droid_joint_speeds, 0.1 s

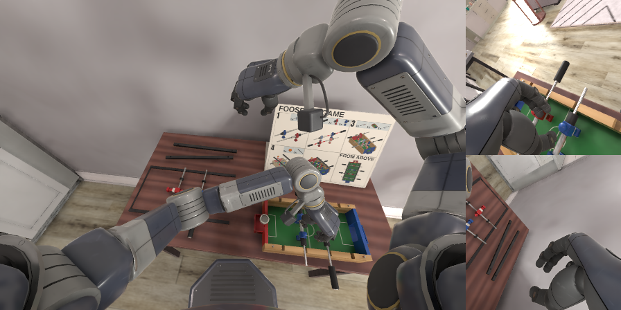R joints 36 93 -53 110 84 -85 -9, 441 -53 437, 42 -11 -90, 25 97 0, 29, tips 15 25 125, 23 68 125, 6 68 125, -10 40 66, -21 39 59. L joints -30 47 -49 70 63 -79 -52, 248 -248 125, 2 0 -100, 63 77 2, 28, tips 15 -25 124, 23 -68 126, 7 -69 125, -9 -40 66, -22 -39 59. Torso joints 647. Base. Head 0 53. Camera 108 -2 700, 60 0 -80, 0 -100 0

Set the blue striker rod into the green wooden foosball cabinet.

[0.01, -0.03, -0.02, 0.02, -0.02, 0.02, 0.00, 0.70, 0.000, 0.000, 0.000, 0.000, 0.000, 0.000, 0.000, 0.000, 0.000, 0.000, 0.000, 0.000, 0.000, 0.000, 0.000, 0.20, -0.23, -0.12, 0.41, -0.37, 0.24, 0.77, 0.70, 0.000, 0.000, 0.000, 0.000, 0.000, 0.000, 0.000, 0.000, 0.000, 0.000, 0.000, 0.000, 0.000, 0.000, 0.000, 0.011, 0.000, 0.000, 0.00, 0.00, 0.00]
